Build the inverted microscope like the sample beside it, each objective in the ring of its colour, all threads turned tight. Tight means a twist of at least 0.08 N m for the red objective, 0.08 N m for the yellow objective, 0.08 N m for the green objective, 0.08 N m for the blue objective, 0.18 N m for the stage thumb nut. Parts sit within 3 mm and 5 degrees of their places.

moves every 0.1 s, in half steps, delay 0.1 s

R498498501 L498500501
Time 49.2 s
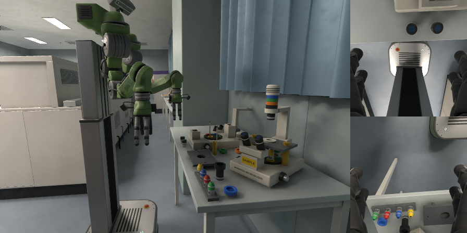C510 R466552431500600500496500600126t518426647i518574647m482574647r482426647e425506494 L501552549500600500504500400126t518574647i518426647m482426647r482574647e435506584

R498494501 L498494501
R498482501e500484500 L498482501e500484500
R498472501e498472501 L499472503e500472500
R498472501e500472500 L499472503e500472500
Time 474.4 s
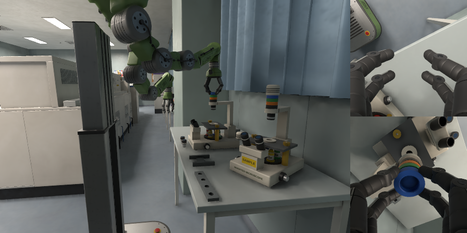C510 R559513539502600500409502541025t519481646i518522646m482521646r482481646e508472484 L485551611500600500540500592042t519529646i518471646m482471646r482529647e455513544

Ri502479492m502479492r502521492
Rt499514495i502479492m502479492r502521492
R499498498i502479492m502479492r502521492
Ri502479492m502479492r502521492
Ri502479492m502479492r502521492
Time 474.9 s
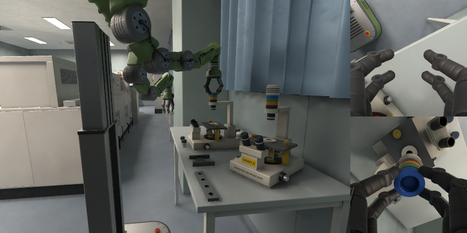C510 R559514539502600500409502541025t519481646i518522646m482521646r482481646e508472484 L485551611500600500540500592042t519529646i518471646m482471646r482529647e456513544

R497500497i502479492m502479492r502521492
Ri502479492m502479492r502521491
Ri502479492m502479492r502521492
Ri502479492m502479492r502521492
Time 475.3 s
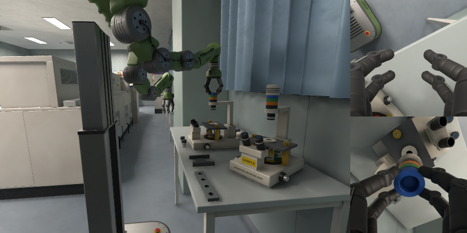C510 R559514539502600500409502541025t519481646i518522646m482521646r482481646e508472484 L485551611500600500540500592042t519529646i518471646m482471646r482529647e455513544

Rt499509497i501487496m501487496r501513496
R499498496t500501499i500498499m500498499r500502499
Rt500499500i500501500m500501500r500499500
Rt500499500i500501500m500501500r500499500
R497490497t500498500i500501500m500501500r500498500
R497472497t500498500i500502500m500502500r500498500
R491458490500502500500t500491500i500507500m500507500r500491500
R476456472500506500500t500491500i500509500m500509500r500491500e483474480 Le501502502
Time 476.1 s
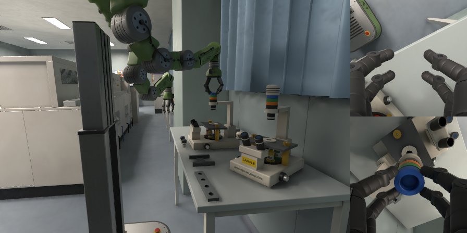C510 R559513539502600500409501541031t519478646i518524646m482524646r482478646e508471484 L485551611500600500540500592042t519529646i518471646m482471646r482529647e455513544

R458478449500512500500i500506500m500505500
R445520428500518500500i500502500
R437562418501522502500
R438584419499528503500
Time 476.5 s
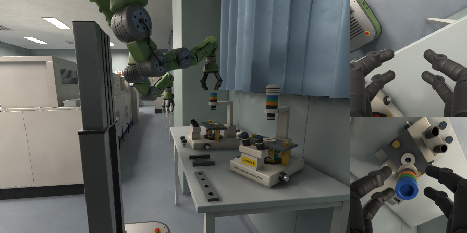C510 R552508530502600501412502548047t519469646i518532646m482532646r482469647e501472476 L485551611500600500540500592042t519529646i518471646m482471646r482529647e455513544

R441590425499530503500
R443594428499532503500
R443594428499532503500
R443594428499530503500
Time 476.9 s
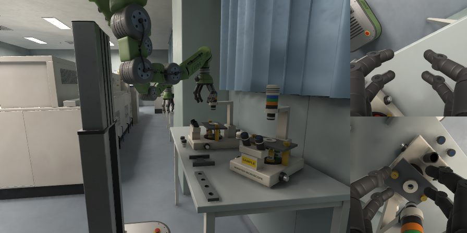C510 R540526514502600501424501565047t519469646i518532646m482532646r482468647e489491461 L485551611500600500540500592042t519529646i518471646m482471646r482529647e456513544

R445590428499526503500
R445588428499522503500
R449576435499518503500
R461554452499512503500
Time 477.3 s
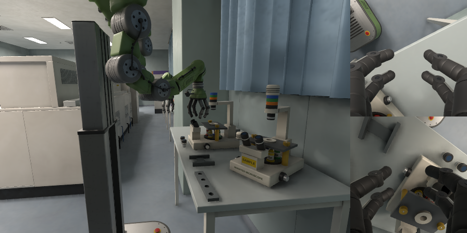C510 R529545500501600501438500579047t519469646i518532646m482532646r482468647e477508448 L485551611500600500540500592042t519529646i518471646m482471646r482529647e456513544

R475534470
R489516487500502500500
hold
hold
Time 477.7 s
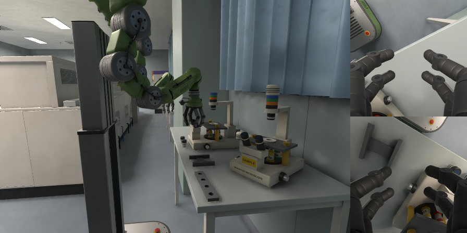C510 R523553493500600500443500582047t519469646i518532646m482532646r482468647e470513441 L485551611500600500540500592042t519529646i518471646m482471646r482529647e456513544

hold
R497498497 B500501499
B499506496
B497513491
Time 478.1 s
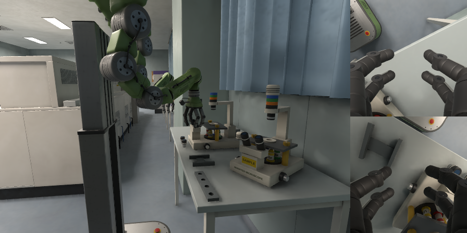C510 R523553493500600501443500582047t519469646i518532646m482532646r482468647e470513441 L485551611500600500540500592042t519529646i518471646m482471646r482529647e456513545

B495521484
B493529479
B491537474
B490543469
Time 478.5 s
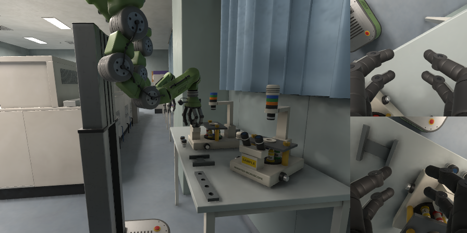C510 R522553496500600501447499585047t519469646i518532646m482532646r482468647e466513447 L488551616500600500544500590042t519529646i518471646m482471646r482529647e456513551

B489548465
B489552462
B488556459
B488559457
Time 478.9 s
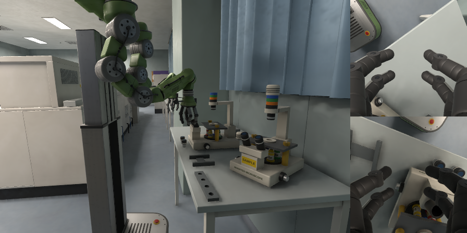C510 R516553507500600501455500589047t519469646i518532646m482532646r482468647e457513464 L495551630500600500553500585042t519529646i518471646m482471646r482529647e457513568

B487561456
B487562455
B487561455
B488559457
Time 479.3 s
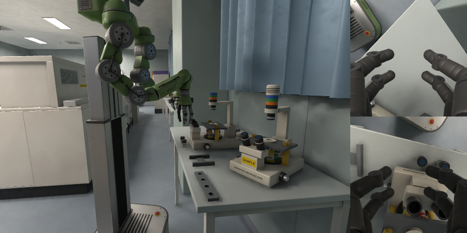C510 R513553519500600501466500594047t519469646i518532646m482532646r482468647e447513486 L506551644500600500562500578042t519529646i518471646m482471646r482529647e461513589

B488556459
B488553461
B489548465
B491543469
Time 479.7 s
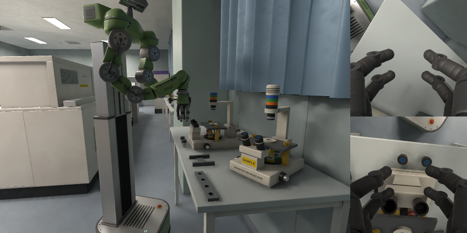C510 R510553535500600500479500598047t519469646i518532646m482532646r482468647e441513508 L520551659500600500572500569042t519529646i518471646m482471646r482529647e468513609

B492536474
B493529478
B495522484
B497514489
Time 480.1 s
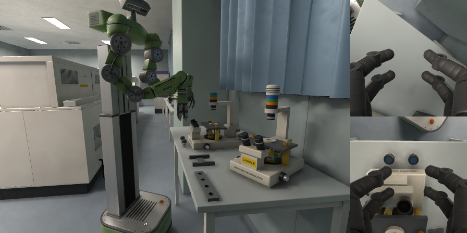C510 R510553545500600500487500599047t519469646i518532646m482532646r482468647e439513522 L530552667500600499578501563042t519529646i518471646m482471646r482529647e473513621

B498506495
hold
hold
hold
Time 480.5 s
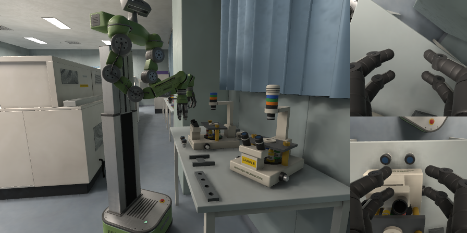C510 R510553546500600500489500599047t519469646i518532646m482532646r482468647e438513526 L532551669500600500579500561042t519529646i518471646m482471646r482529647e475513624

hold
hold
R499530504t500504500i500495500m500495500r500505500
R499564504
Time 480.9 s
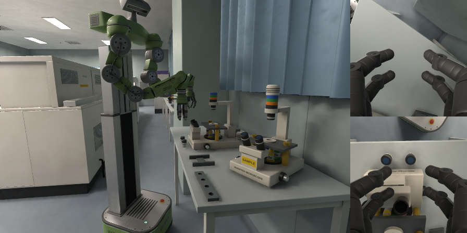C510 R510553546500600500489500599047t519469646i518532646m482532646r482468647e438513526 L532551668500600500579500561042t519529646i518471646m482471646r482529647e475513624

R497596505500500500500t500504500r500505500
R497610505i500499500m500499500r500501500
R497596503t500504500i500494499m500494499r500506499
R499566503t500501500i500498500m500498500r500502500 L497498499
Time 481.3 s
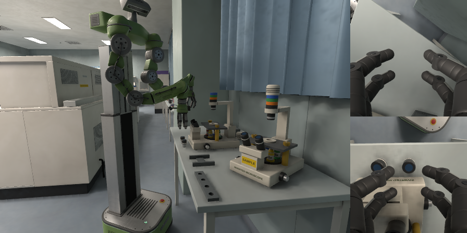C510 R510572547499600500489500599038t519473646i518527646m482527646r482473646e437520526 L532551668500600500579500561042t519529646i518471646m482471646r482529647e475513624

R498532501t500503499i500495499m500495499r500506499
Rt500510497i500487496m500487496r500514496
Rt500502500i500497500m500497500r500503500
Rt500497502i500504502m500504502r500495502
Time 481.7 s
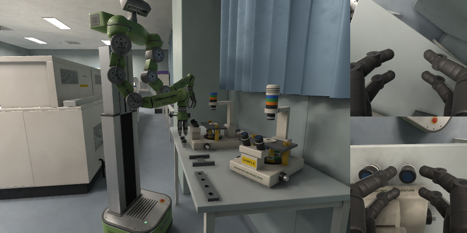C510 R510581548500600500489500599027t519478645i518521645m482520645r482480645e436523526 L532551668500600500579500561042t519529646i518471646m482471646r482529647e475513624

R497500499
hold
R499508498t500505500i500495500m500495500r500505500e503514501
R501522497i500495500m500495500e504514501
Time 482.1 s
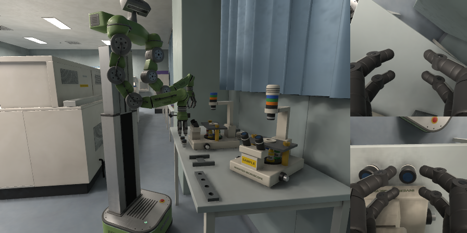C510 R510581548500600500489500599032t519475647i518524647m482524647r482476647e436523525 L532551668500600500579500561042t519529646i518471646m482471646r482529647e475513624

R502532499t500506500i500495500m500495500
R500532500t500506500i500495500m500495500r500506500
R497526499t500506500i500495500m500495500r500505500
R497512499t500506500i500495500m500495500r500505500
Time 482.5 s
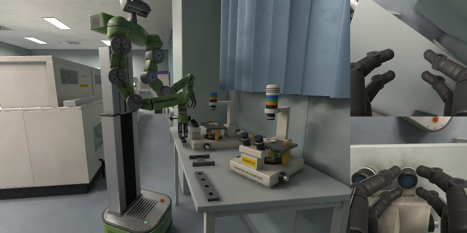C510 R511587548500600500489500599020t519483647i518518647m482518647r482483647e437525526 L532551668500600500579500561042t519529646i518471646m482471646r482529647e475514624

Rt500506500i500495500m500495500r500506500
Rt499506500i500495500m500495500r500505500
Rt499501500i500494500m500494500r500506500
Rt500504498i500494498m500494498r500506498
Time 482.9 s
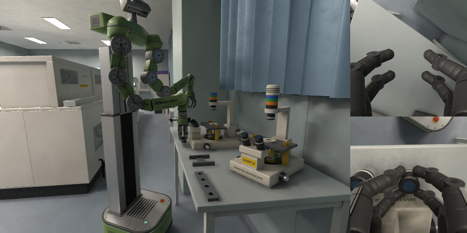C510 R511589548500600500489500599009t519489647i518514647m482513647r482488647e436525526 L532551668500600500579500561042t519529646i518471646m482471646r482529647e475514624

Rt500510495i500486493m500486493r500514493
Rt500516492i500480489m500479489r500522488
Rt500516492i500479489m500479489r500522488
Rt499514493
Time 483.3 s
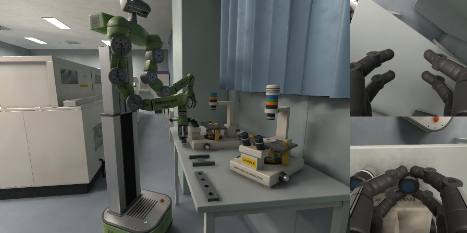C510 R511589548500600500489500599001t519492646i518510646m482510646r482491646e436525526 L532551668500600500579500561042t519529646i518471646m482471646r482529647e475514624

hold
hold
hold
R497498497
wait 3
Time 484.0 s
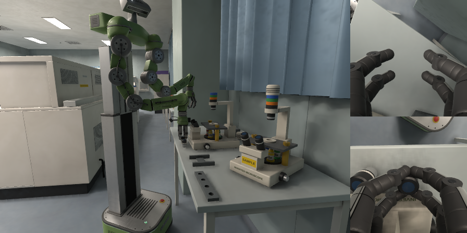C510 R511588547500600500489500599000t520496644i518509645m482509646r482491646e436525526 L532551668500600500579500561042t519529646i518471646m482471646r482529647e475514624

R497472499499500498500
R497442499501500496500
R497410499501500485500
R497386499502500474500
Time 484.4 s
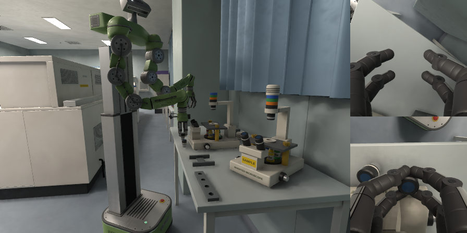C510 R511581547503600500489500599000t520496644i518509645m482509645r482491646e436525525 L532551668500600500579500561042t519529646i518471646m482471646r482529647e475514624

R499372496503500465500
R502370493504500461500
R520380485505500463500
R539398477502500468500
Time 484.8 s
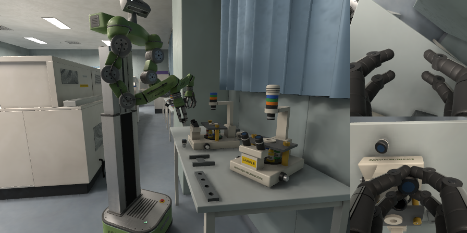C510 R512554547528596503489500599000t520496644i518509645m482506645r482492646e427523523 L532551668500600500579500561042t519529646i518471646m482471646r482529647e475514624

R544446479501500477500
R534494489500500487500
R519510494
hold
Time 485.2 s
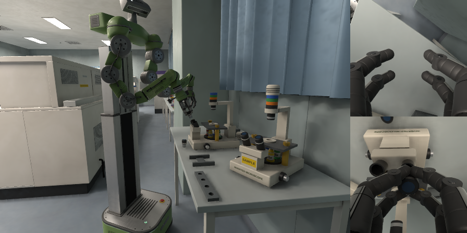C510 R521545543541591504489501599000t520496644i518509645m482506645r482492646e428522523 L532551668500600500579500561042t519529646i518471646m482471646r482529647e475514624

hold
hold
hold
hold
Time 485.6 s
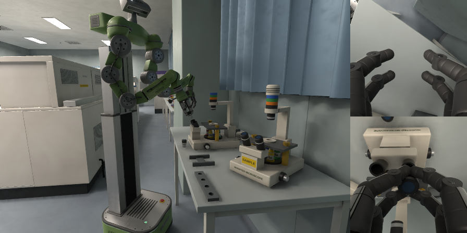C510 R521546543541591504489501599000t520496644i518509645m482506645r482492646e428522523 L532551668500600500579500561042t519529646i518471646m482471646r482529647e475514624

R500504500501500497500
R500508500
R499510498501500497500
R499510498501500497500
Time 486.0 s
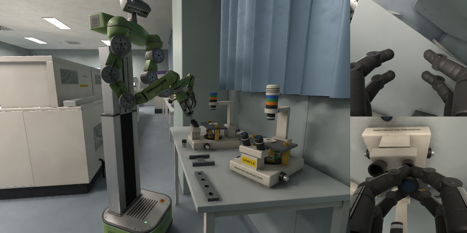C510 R521547543542590504489500599000t520496644i518509645m482506645r482492646e427523523 L532551668500600500579500561042t519529646i518471646m482471646r482529647e475514624

R501510497
R502508499
R502508499
R502510499
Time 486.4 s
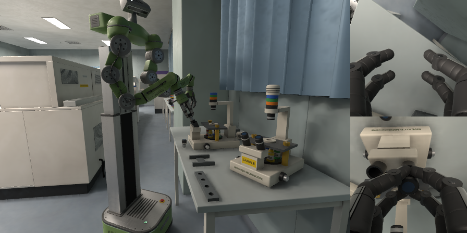C510 R522549543543590505489500599000t520496644i518509645m482506645r482492646e427524523 L532551668500600500579500561042t519529646i518471646m482471646r482529647e475514624

R502510499
R502510499
R502510499
R502510499
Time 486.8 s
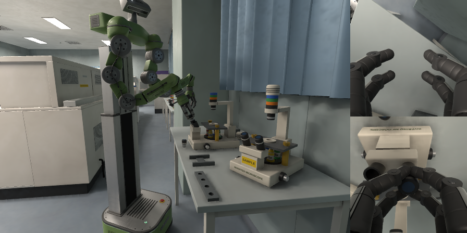C510 R523551543543590505489500599000t520496644i518509645m482506645r482492646e427524523 L532551668500600500579500561042t519529646i518471646m482471646r482529647e475514624

R502510499
R502510499
R502510499
R502506499
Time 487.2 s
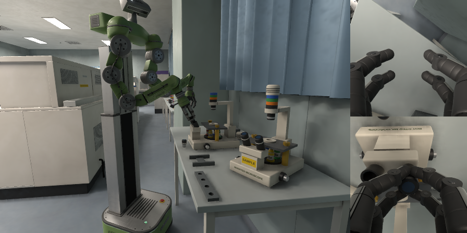C510 R524554543543590505489500599000t520496644i518509645m482506645r482492646e427524523 L532551668500600500579500561042t519529646i518471646m482471646r482529647e475514624

R499502498
hold
R497502499
hold
Rt499509495i500482491m500484492r500519490
Rt499498499i500494496m500496497r500507496
R496500499t499485502i500509501m500512501r500491500
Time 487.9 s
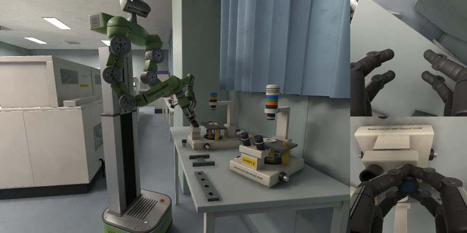C510 R525554543543590505489500599000t521496644i518509645m482506645r482492646e427524523 L532551668500600500579500561042t519529646i518471646m482471646r482529647e475514624

Rt499480503i500516502m500518502r500484501
R493492498t498480503i500517502m500520503r500483502
R486476496t498490501m500512502r500487501
R477462495t499498500i500504500m500504500r500496500
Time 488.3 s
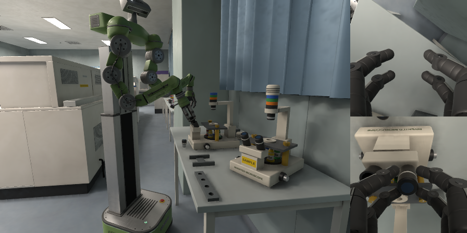C510 R524554543543590505489500599028t520477647i518521647m482521646r482479646e427524523 L532551668500600500579500561042t519529646i518471646m482471646r482529647e475514624

R465456495502500499500
R450476489504506505500i500499500m500499500
R439524474505512515500r500501500
R445570461505518528500r500501500
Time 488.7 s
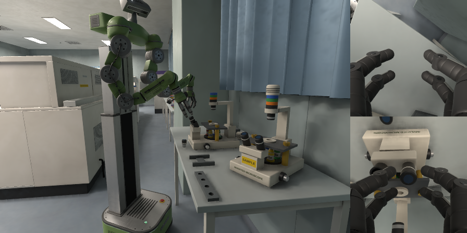C510 R519547543543590505489499599035t519475647i518526647m482525646r482474647e423523522 L532551668500600500579500561042t519529646i518471646m482471646r482529647e475514624

R465598457502522539500
R489606459500524544500
R510606461497522543500
R519590468497516535500
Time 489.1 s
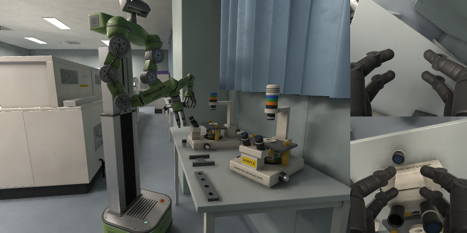C510 R509565534519598503506496600034t519475647i518525647m482525647r482475647e424524522 L532551668500600500579500561042t519529646i518471646m482471646r482529647e475514624

R513564483497510524500
R503538495497506511500
R497516499499502503500
hold
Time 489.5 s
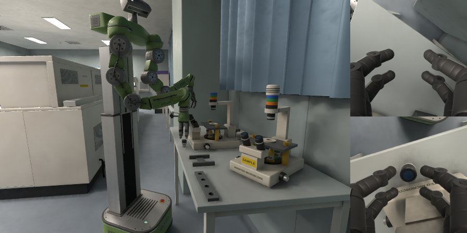C510 R512580530500600500515500599034t519475647i518525647m482525647r482475647e435524523 L533551668500600500579500561042t519529646i518471646m482471646r482529647e475514624

hold
hold
R502514499t500506500i500495500m500495500r500505500
R502528499
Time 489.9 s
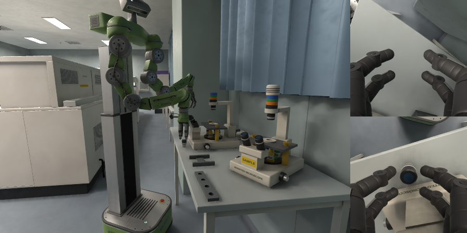C510 R512581530500600500515500599034t519475647i518525647m482525647r482475647e435525523 L532551668500600500579500561042t519529646i518471646m482471646r482529647e475514624

R499534498t500506500i500495500m500495500r500505500
R499530498t500506500i500495500m500494500r500505500
R497520499t500506500i500495500m500495500r500505500
Rt500506500i500495500m500494500r500505500
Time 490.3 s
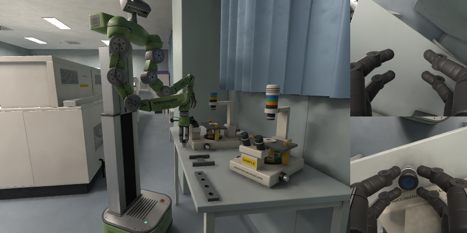C510 R512587530500600500515500599020t519483647i518519647m482519647r482481647e435526523 L532551668500600500579500561042t519529646i518471646m482471646r482529647e475514624

Rt500506500i500495500m500494500r500505500
Rt500506500i500495500m500494500r500505500
Rt500506500i500495500m500494500r500505500
Rt500507499i500498500m500493499r500505500
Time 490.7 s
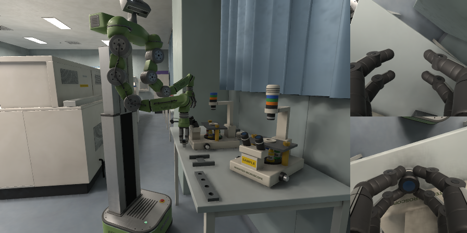C510 R512588530500600500515500599008t519489647i518514647m482513647r482487647e435526523 L532551668500600500579500561042t519529646i518471646m482471646r482529647e475514624

Ri500500499m500492499r500500499
Rt499505498i500495498m500493497r500505498
Rt499510495i500485494m500485493r500513494
Rt499516492i500477490m500477488r500521490
